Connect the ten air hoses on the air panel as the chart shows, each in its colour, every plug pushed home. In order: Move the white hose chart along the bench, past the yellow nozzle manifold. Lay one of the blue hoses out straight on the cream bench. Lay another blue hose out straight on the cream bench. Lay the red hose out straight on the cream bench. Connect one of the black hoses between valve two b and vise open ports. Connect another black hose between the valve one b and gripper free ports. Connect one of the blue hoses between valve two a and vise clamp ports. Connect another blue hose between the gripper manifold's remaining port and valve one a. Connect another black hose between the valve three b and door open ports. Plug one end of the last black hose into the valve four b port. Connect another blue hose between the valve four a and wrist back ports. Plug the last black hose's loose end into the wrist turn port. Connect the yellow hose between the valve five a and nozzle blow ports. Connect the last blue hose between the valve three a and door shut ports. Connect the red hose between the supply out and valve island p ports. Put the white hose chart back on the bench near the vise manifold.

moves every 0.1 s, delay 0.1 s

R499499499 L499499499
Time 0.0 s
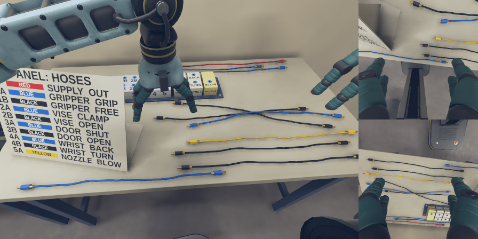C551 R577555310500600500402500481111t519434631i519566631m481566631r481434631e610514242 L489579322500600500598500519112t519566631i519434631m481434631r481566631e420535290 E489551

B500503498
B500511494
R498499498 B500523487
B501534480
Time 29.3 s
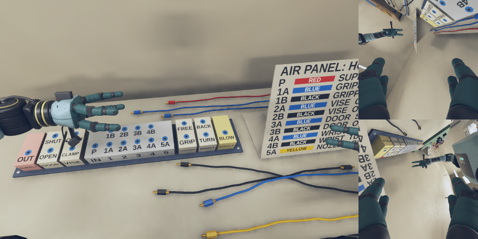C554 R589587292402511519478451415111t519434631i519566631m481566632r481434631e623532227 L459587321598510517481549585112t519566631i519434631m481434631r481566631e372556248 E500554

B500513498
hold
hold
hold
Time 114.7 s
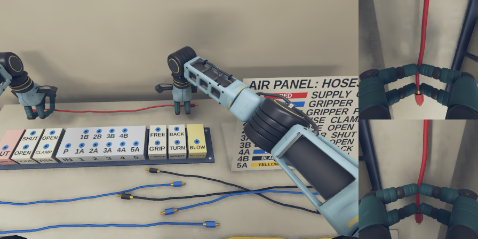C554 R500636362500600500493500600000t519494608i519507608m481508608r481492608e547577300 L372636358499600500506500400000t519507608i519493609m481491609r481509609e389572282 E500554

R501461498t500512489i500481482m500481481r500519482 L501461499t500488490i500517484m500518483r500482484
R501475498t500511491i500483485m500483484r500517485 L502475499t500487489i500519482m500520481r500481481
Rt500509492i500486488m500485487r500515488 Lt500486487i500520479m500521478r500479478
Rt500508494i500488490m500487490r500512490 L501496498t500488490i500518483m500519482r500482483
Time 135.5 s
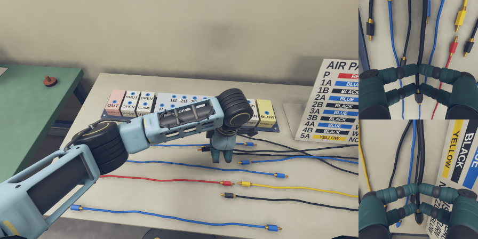C554 R656636316500600500500500600000t519493609i519508609m481509609r481491609e622562249 L529636316500600500500500400000t519507608i519493608m481491609r481509609e455588294 E500554

hold
hold
hold
R496492500503503504500 L498493500503497496500
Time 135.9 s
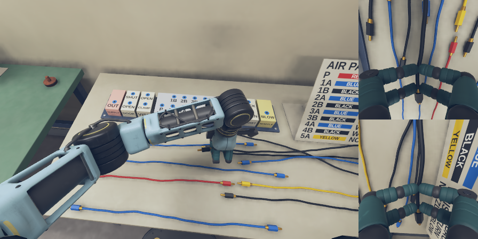C554 R656636316500600500500500600000t519493609i519508609m481509609r481491609e622562249 L529636316500600500500500400000t519507608i519493608m481491609r481509609e455588295 E500554

R493486500505505508500 L496487500506495492500
R487485501507508514500 L492486502509492488500
R479488503508509518500t500509493i500487489m500486488r500514488 L486488505512490486500
R469491507508510521500i500488490m500487489r500513489 L481491509513489486500t500491494i500513490m500514489r500486489
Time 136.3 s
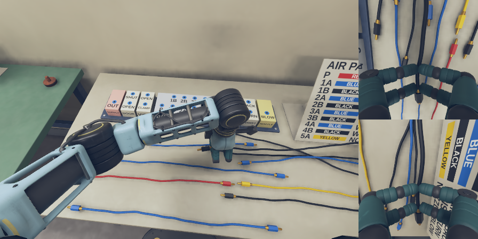C554 R654633316493600504505496600000t519493609i519508609m481509609r481491609e622560248 L528633316506600505505505400000t519507608i519493608m481491609r481509609e450589295 E500554

R460491510508510522500t500510492i500486488m500485487r500515487 L478492512514488487500t500490492i500515487m500516486r500484486
R449491513507509523500t500511490i500483485m500483484r500517484 L474492514514488488500t500488490i500517484m500518483r500482483
R442491515506508523500t500513488i500482482m500481481r500519481 L471492516514487489500t500487488i500519481m500520480r500480480
R437490516506506523500t500514487i500480479m500479479r500521479 L469491518514488491500t500486486i500520479m500521478r500479478
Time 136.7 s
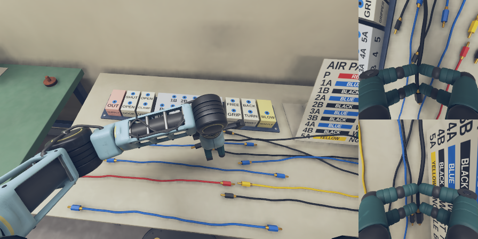C554 R643630320472595515517490598000t519493609i519508609m481509609r481491609e623559246 L522630320520596522519518404000t519507609i519493608m481492609r481509609e437593294 E500554

R433490518505505522500t500515486i500479477m500478476r500522476 L468491519513488492500t500487488i500518482m500519481r500481481
R432490518505504521500t500515485i500478475m500477475r500523475 L467491520513489492500t500489491i500516486m500517485r500483485
R431490518505504520500 L467491521512489493500t500491493i500514489m500514488r500485488e466499492
R431491518505503519500 L466491521511489493500t500492494i500511491m500512490r500488490
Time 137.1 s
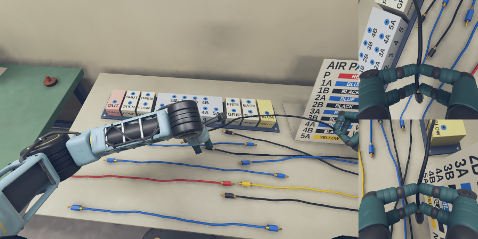C554 R622627326452585523526489596000t519494608i519507609m481508609r481491609e623558245 L513627327525589539534529411000t519507608i519493608m481492609r481509609e425595291 E500554

R431491518505503519500 L467491521511489493500t500494496i500509494m500509493r500490493
R431491519505503519500 L466491521511489492500t500496497i500506496m500506495r500493495
R430492519506503519500 L466492521511489491500t500497498i500504497m500504497r500496497
R430492519506503518500 L465492521511489491500
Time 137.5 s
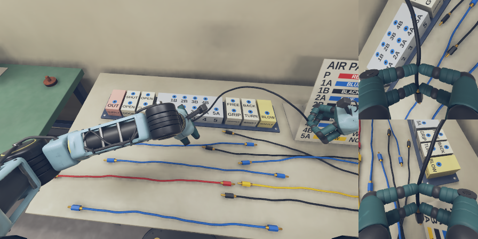C554 R600624333437572529532490594000t519494608i519507609m481508609r481491609e623559245 L502624334527581552547536420000t519507609i519492609m481491609r481509609e414595288 E500554

R430492518507503518500 L465493522511489490500m500505497r500495497
R431492519508504517500 L465493522511489490500i500505496m500506496r500494496e470496482
R431493519508504517500 L464493522510489489500i500506496m500507496
R430493519508505516500e491527512 L464493522510490488500t500496497i500507495m500508495r500493495
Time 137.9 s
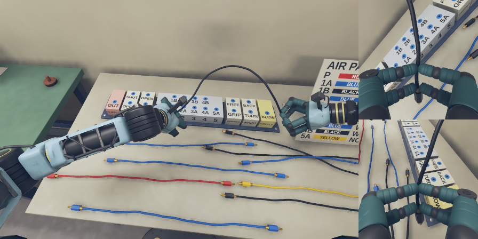C554 R578622340425556536537490592000t519494608i519507609m481508609r481491609e622565248 L492622342528571564561539431000t519507609i519492609m481490609r481509610e405595282 E500554

R430493519509506516500e489529513 L463494523510491487500t500495497r500492495
R430493519509507514500 L462494524510492486500t500495496i500508494m500508494r500491494
R430494519510508513500 L462494524510492485500m500509494r500491493
R429494519509510513500 L462494524510493484500t500494496i500509493m500510493r500491493
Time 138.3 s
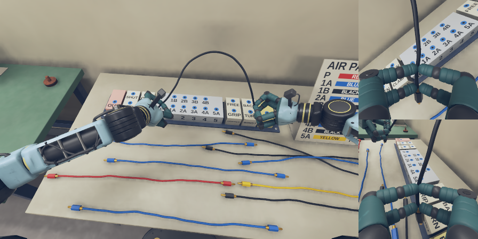C554 R557620347420539545544489589000t519494608i519507609m481508609r481491609e619574252 L480620350530560574573536442000t519507609i519492609m481491609r481509609e395593275 E500554

R430495520509512512500 L462495524510494483500t500496497i500507495m500507495r500493495
R430494521509515511500 L463496525511496482500t500497498i500504497m500504497r500496497
R432495521509518510500 L465496526511497480500
R437495520509521509500 L469497525511499480500m500505497r500495497
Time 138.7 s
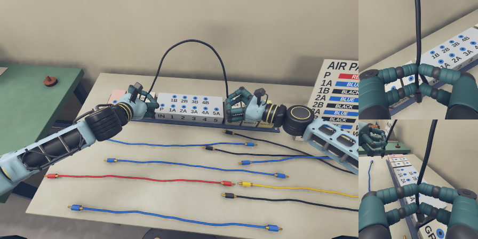C554 R535618354422524557556487582000t519494608i519507609m481508609r481492609e612586257 L469618359534545582583526451000t519507609i519492609m481491609r481509609e389592267 E500554

R444496518507522509500 L474498523510500479500i500505497m500506496r500494496
R454496516505524508500e463531516 L480499519509501480500i500506496
R462498514503524507500e461530513 L486500517508502481500t500496497m500507495r500493495
R471499512502525506500e459529509 L491500515508503484500i500507495m500508495
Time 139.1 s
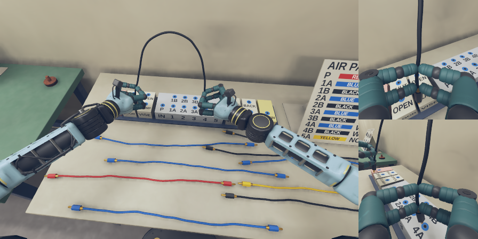C554 R517617362435511576575488566000t519494608i519507609m481508609r481492609e601597263 L460617367542527586588511453000t519507609i519492609m481491609r481509610e388594261 E500554

R477501512501525506500 L495501514508504485500m500508494r500492494
R481501514500523506500t500515486i500479476m500479476r500521476 L501503515507504487500t500497498i500504497m500505497r500495497
R484502519500520505500t500513488i500480479m500481480r500520479 L506505518506503489500
R485505527499513503500t500512490i500482483m500483483r500518483 L514506525
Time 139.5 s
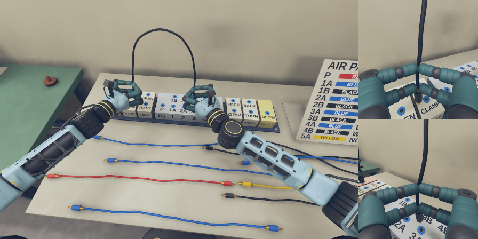C554 R509617367457506590590493543000t519494608i519507609m481507608r481492609e588606265 L458617373550512586587500450000t519507609i519492609m481491609r481509609e393600259 E500554

R485507534t500510492i500484486m500485486r500516486 L519506532
R486507537500503501500t500509494i500487489m500487489r500513489 L522507534
R487506535t500507495i500489491m500490491r500511491 L521506532500500500500
R491504524t500505497i500492494m500493494r500508494 L515504521
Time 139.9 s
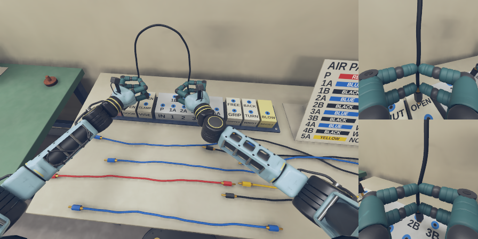C554 R505619377468506594594496533000t519494608i519508609m481507609r481492609e576609271 L463619382552506585586496449000t519507609i519491609m481491609r481509610e402604267 E500554

Rt500503499i500494496m500495497r500505497 L508501511
Rt500502499i500496497m500497498r500503498
hold
Ri500495496m500496497
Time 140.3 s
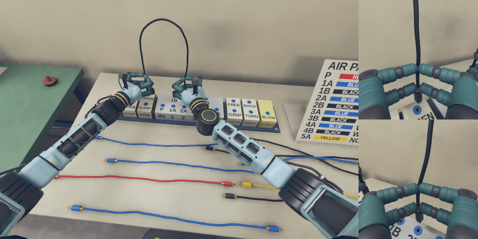C554 R503621383468505595595496532000t519494609i519508610m481508609r481491610e570609274 L467620387552506585586496448000t519507609i519491609m481491609r481509610e406604272 E500554

Rr500505496
hold
hold
R502499500r500505497 L501498499
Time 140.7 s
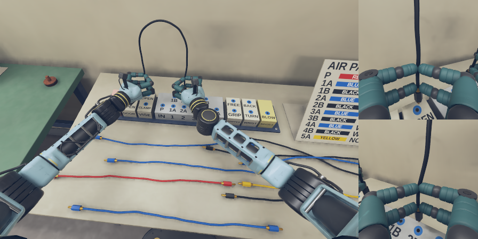C554 R503621383468505595595496532000t519494609i519508610m481508609r481491610e570609274 L467620387552506585586496449000t519507609i519491609m481491609r481509610e406604272 E500554

hold
hold
hold
hold
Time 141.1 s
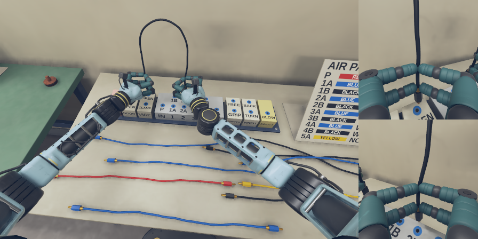C554 R503621384468505595595496532000t519494609i519508610m481508609r481491610e570609274 L467620388552506585586496449000t519507609i519491609m481491609r481509610e406604272 E500554

R502502497496500503500 L501503496502500504500
R504504495492500506500 L501506495504501508500
R504506495492500506500 L502508495
R503506497 L501508496
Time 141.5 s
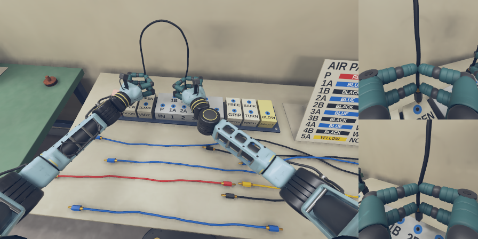C554 R503621383468508594595499532000t519494609i519508610m481508609r481491610e571608274 L467621387552507585586500448000t519507609i519491609m481491609r481509610e407604271 E500554

R501507499 L501507498501500502500
R501507499 L501507499
R500508499 L501507499
R500508498 L501508499
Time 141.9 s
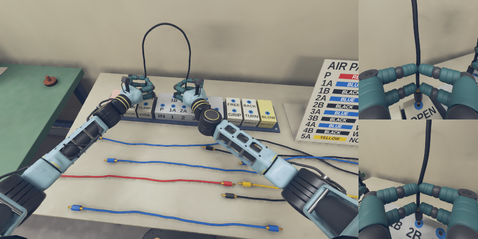C554 R504624383468511594595504532000t519494609i519508610m481508609r481491610e572609274 L467624386552507585585504448000t519507609i519491609m481491609r481509610e408605271 E500554

R500510499 L500510498
R501511499 L500511498
R501509499 L500510499
L500508500
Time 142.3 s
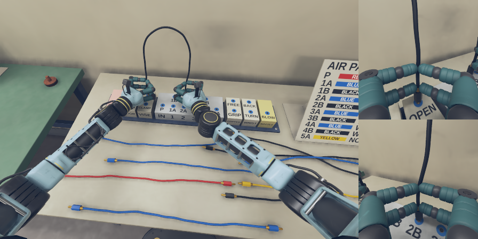C554 R504626383467510594595504532000t519494609i519508610m481508609r481491610e570610273 L467626387552507585585505448000t519507609i519491609m481491609r481509610e409606271 E500554

hold
hold
R500503501500501500500
hold
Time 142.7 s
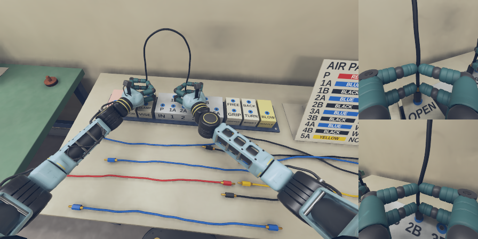C554 R504627383467511594595504532000t519494609i519508610m481508609r481491609e570610273 L467627387552507585585505448000t519507609i519491609m481491609r481509610e410606272 E500554

hold
hold
hold
R501507500 L499508501
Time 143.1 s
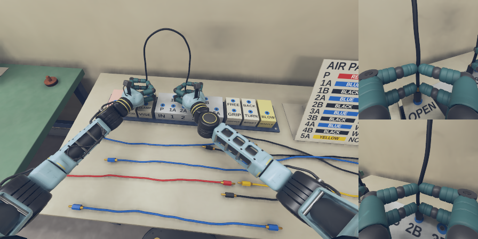C554 R504628384468511594595504532000t519494609i519508610m481508609r481491609e569610274 L467627387552507585585505448000t519507609i519491609m481491609r481509610e410606272 E500554

R501511500 L498512501
R501514500 L498515501
R501515499 L498516500
R501515501 L499516501
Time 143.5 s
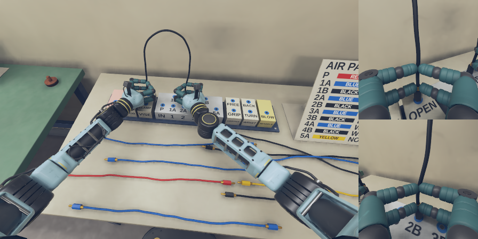C554 R504629384468510594595504532000t519494609i519508610m481508609r481492609e568611274 L467628388552506585585505448000t519507609i519491609m481491610r481509610e411607273 E500554

R500512503 L500514503i500505497
R500512504t500503498
R500511504i500494495m500495497r500505496 L501512504m500506496r500495496
R500505504t500504498i500493495r500506496 L500506503i500506496r500494496
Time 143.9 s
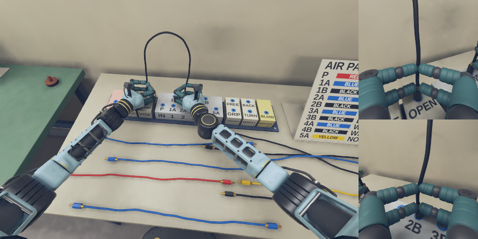C554 R504630385468510594595504532000t519494609i519508610m481508608r481492609e567611275 L467629389552506585585505448000t519507609i519491609m481490610r481509610e412607274 E500554

R501499503m500494496 L500500502t500496497i500507495m500507495r500494495
R501498502t500504497i500492494m500493496r500507495 L499499502m500508495r500493495
Rt500505497r500508495 Lr500494495
Rt500505496i500491493m500492495r500508494 Lt500497498i500505497m500505497r500496497
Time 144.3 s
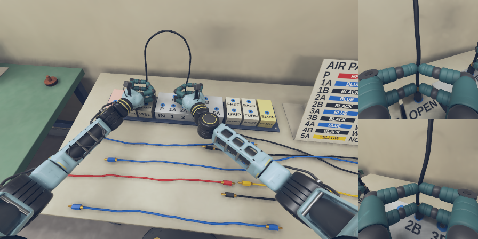C554 R504629384468511594595504532000t519494609i519508610m481508608r481492609e569610273 L467629387552508585585505448000t519507609i519492609m481491609r481509609e411606272 E500554

Ri500490492r500509494
Rt500506496m500491494 L500500499
Rt500506495i500489491m500491493r500510493
Rm500490493
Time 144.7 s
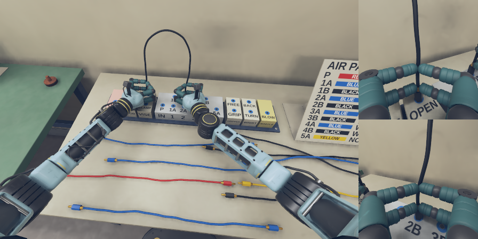C554 R504629383468511594595504532000t519494609i519508610m481508608r481492609e569610273 L467629387552507585585504448000t519507609i519491609m481491609r481509609e410607271 E500554

Rt500507495i500488490m500490492r500511492
Rt500505495i500490491m500491493r500510493 Lt500498498i500504497m500504497r500496497
R501499499t500499498i500496495m500498497r500503496 L500500499t500502500i500499499m500500499r500500499
Rt500493500i500504498m500505500r500496499 L499500499t500507500i500495500m500495500r500505500
R501499498t500491501i500507500m500508501r500493501 L499500498t500508500i500493500m500494500r500506500
R504499489t500491502i500508500m500509502r500492502 L494499490i500494500m500494500r500506500
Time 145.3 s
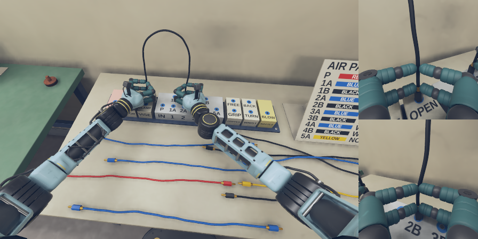C554 R504629383468511594595504532001t519492607i519509609m481508607r481491607e569610272 L467629387552507585585504448004t519510609i519490609m481490609r481511609e410607271 E500554

R510498472t500495501i500505500m500505501 L486498475m500497500r500503500
R515497457t500499500i500502500r500498500 L478497460i500499500
R518496447 L474497451
R519496445 L472496449
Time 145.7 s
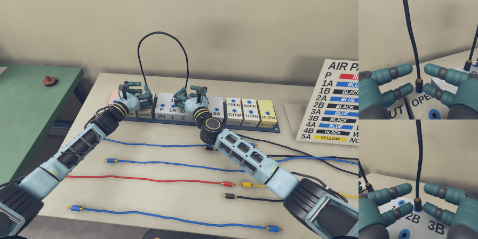C555 R506629376468511594595504531016t519484609i519516609m481516609r481484609e574612267 L463628380551508585585504448016t519516609i519484609m481484609r481516609e405607264 E500554

R519497445 L472497450
R516498455 L477497459
R510498471 L485498474
hold
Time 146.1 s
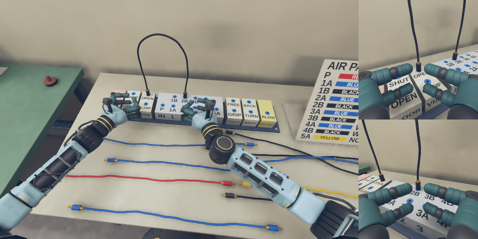C554 R512628359468511594595504532015t519484609i519516609m481516609r481484609e585612256 L454628365551508585585504448015t519516609i519484609m481484609r481516609e396606250 E500554

hold
L500501499
R501500499
hold
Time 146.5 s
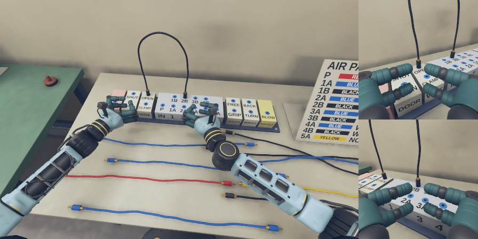C554 R513627356468511594595504532015t519484609i519516609m481516609r481484609e587612253 L452628363552507585585504448015t519516609i519484609m481484609r481516609e395606247 E500554

hold
R501500499
R501501499
L500499498
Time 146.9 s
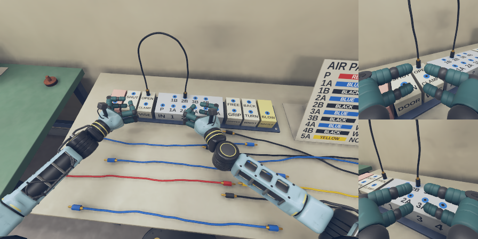C554 R513627356468511594595504532015t519484609i519516609m481516609r481484609e587612253 L452628363552507585585504448015t519516609i519484609m481484609r481516609e395606247 E500554

L500499498
hold
R501499499
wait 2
R500494499e500495500 L501494499e500495501
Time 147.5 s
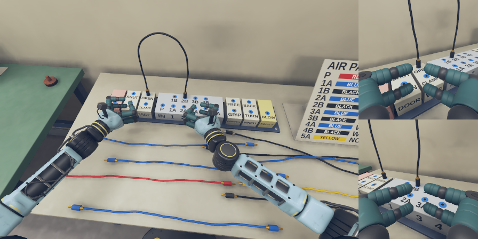C554 R513628356468511594595504532015t519484609i519516609m481516609r481484609e587612253 L452628362552507585585504448015t519516609i519484609m481484609r481516609e395606247 E500554

R500486499e500487500 L501486499e500487501
R500478499e500479500 L501478499e501479501
R501476499e500476500 L500476499e501476501
R501480499e500480500 L500480499e501480501
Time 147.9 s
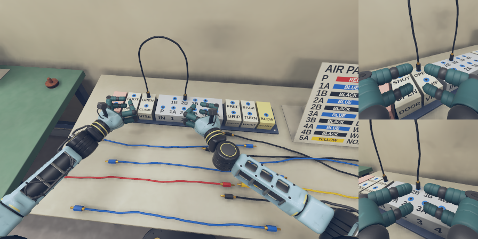C554 R513627356468511594595504532015t519484609i519516609m481516609r481484609e587613253 L452627362552507585585504448015t519516609i519484609m481484609r481516609e395607247 E500554

hold
hold
R500499499
hold
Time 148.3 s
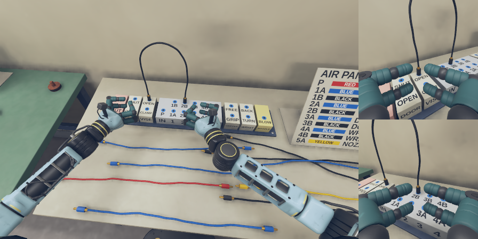C554 R513628356468511594595504532015t519484609i519516609m481516609r481484609e587612253 L452628362552507585585504448015t519516609i519484609m481484609r481516609e395606247 E500554

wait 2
B500493496
B500479489
B499463480
B498451474
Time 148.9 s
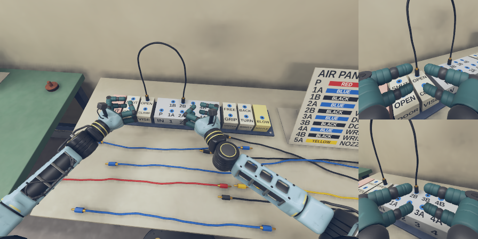C554 R514628356468511594595503531015t519484609i519516609m481516609r481484609e589612253 L453628362552507585585504448015t519516609i519484609m481484609r481516609e398606247 E500554

B498446471
B498448473
B498458477
B499472485
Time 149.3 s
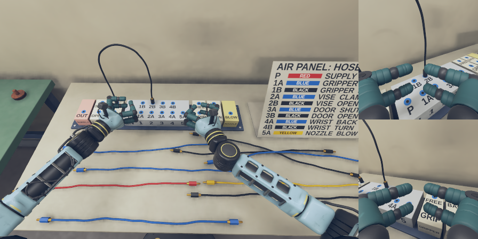C554 R513628356468510594595505532015t519484609i519516609m481516609r481484609e585612252 L452627362552507585585505448015t519516609i519484609m481484609r481516609e393606246 E500554

hold
R495499499500500500500
hold
hold
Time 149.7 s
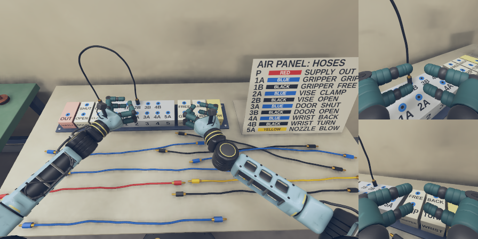C554 R513628356468510594595504532015t519484609i519516609m481516609r481484609e585612253 L451627362551507585585504448015t519516609i519484609m481484609r481516609e394606247 E500554

hold
hold
hold
hold
